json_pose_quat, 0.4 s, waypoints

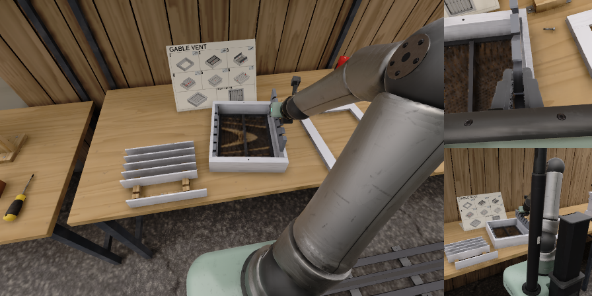R 557 -183 169, 68 -14 -72, -20 -98 0, 11. Base. Camera 7 137 696, 62 -10 -78, -17 -99 0
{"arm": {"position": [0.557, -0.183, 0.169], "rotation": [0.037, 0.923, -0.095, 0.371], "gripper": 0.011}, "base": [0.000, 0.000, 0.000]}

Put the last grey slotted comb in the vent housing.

{"arm": {"position": [0.553, -0.190, 0.149], "rotation": [0.033, 0.924, -0.086, 0.371], "gripper": 0.000}}
